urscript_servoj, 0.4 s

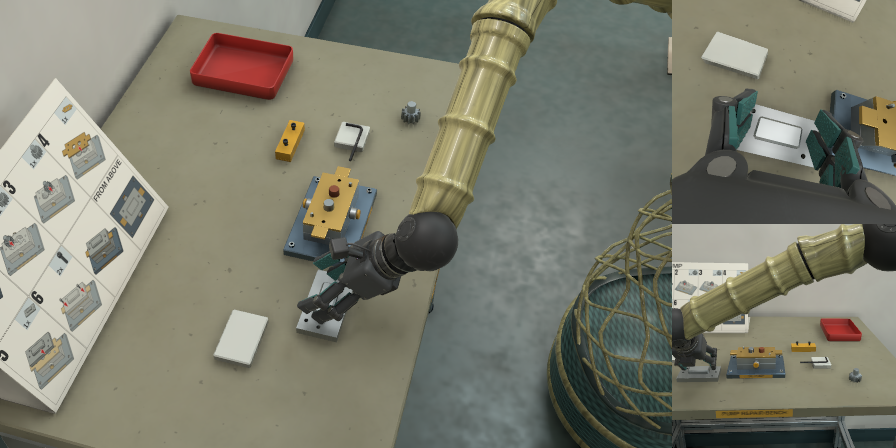R joints 120 -14 49 72 92 64 104, 885 250 49, 62 -23 -75, -35 -94 1, 76. Torso joints 504. Camera 931 1039 1132, -6 -65 -76, -100 8 0
servoj([2.0921, -0.2503, 0.8527, 1.2558, 1.6079, 1.1166, 1.8225])
rq_move(83)
set_torso([0.504])

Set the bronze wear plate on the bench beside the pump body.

servoj([2.1127, -0.1312, 0.9393, 1.2904, 1.7089, 1.1443, 1.3848])
rq_move(73)
